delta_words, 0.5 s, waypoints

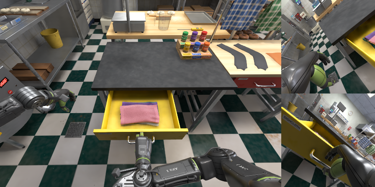R -1 651 206, 2 91 42, 0 -42 91, 28, tips 15 25 125, 24 68 125, 6 69 126, -10 40 66, -22 39 59. L -375 525 364, 0 100 1, 0 1 -100, 51, tips 15 -14 124, 23 -80 125, 6 -80 125, -10 -40 66, -22 -39 60. Base. Head 0 50. Camera 1410, 0 77 64, 100 0 0

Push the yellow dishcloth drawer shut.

R down 13 away 3 tipaway 1 open 1t500500500i500500501m500500500r500500500l500500500 L right 0 close 1t500500500i500501500m500501500r500501499l501499499 B500500500
